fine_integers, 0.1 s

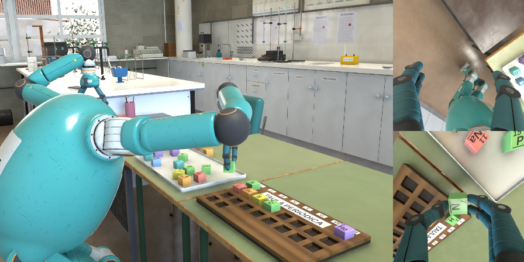R 457 -257 854, 1 0 -100, 73 68 1, 31, tips 0 -25 146, 12 23 146, -12 23 147. L 221 462 979, -1 1 -100, 69 -72 -1, 126, tips 0 75 145, 12 -74 147, -12 -74 147. Base. Camera -267 -1229 1251, 51 83 -23, 85 -53 -2
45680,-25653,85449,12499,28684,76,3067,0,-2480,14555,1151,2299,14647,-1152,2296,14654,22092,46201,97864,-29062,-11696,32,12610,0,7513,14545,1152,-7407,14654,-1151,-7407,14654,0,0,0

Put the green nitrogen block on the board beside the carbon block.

45206,-32329,85452,15153,27427,22,1582,0,-2056,14461,1152,1960,14577,-1152,1954,14584,22103,46181,97833,-29045,-11687,34,12610,0,7515,14544,1152,-7407,14654,-1151,-7407,14654,2,0,0
